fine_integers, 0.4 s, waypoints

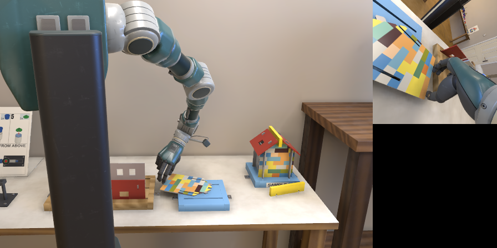R 407 -357 44, 19 24 -95, -70 71 4, 56, tips 14 11 124, 23 82 126, 6 82 125, -10 40 66, -21 39 60. Base. Camera -742 30 673, 88 -36 -32, -38 -93 1
40653,-35672,4376,-10751,26576,2222,5586,1435,1133,12409,2322,8231,12568,632,8207,12546,-962,3999,6605,-2088,3883,5975,0,0,0

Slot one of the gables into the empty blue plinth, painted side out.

40459,-38207,4471,-8318,27299,1805,5545,1486,1190,12388,2402,8174,12552,612,8174,12506,-965,3998,6549,-2060,3887,5987,-14,-15,2
